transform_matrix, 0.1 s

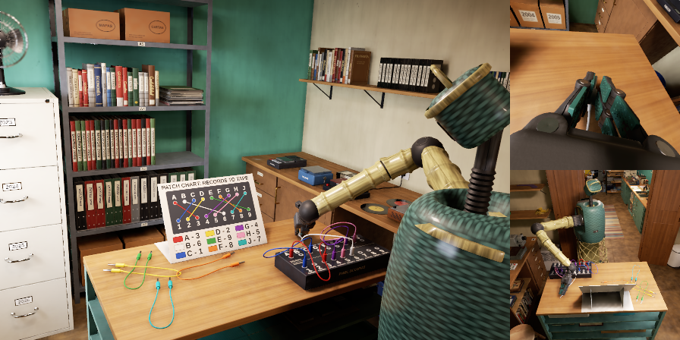R 837 -526 851, 54 -53 -65, -69 -73 2, 13. Camera -149 907 1575, 64 -72 -26, -74 -67 5
matrix: 0.483 -0.686 0.544 0.837 -0.437 -0.727 -0.529 -0.526 0.759 0.018 -0.651 0.851; gripper: 0.013

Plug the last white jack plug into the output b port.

matrix: 0.483 -0.686 0.544 0.837 -0.437 -0.727 -0.530 -0.526 0.759 0.018 -0.651 0.857; gripper: 0.000
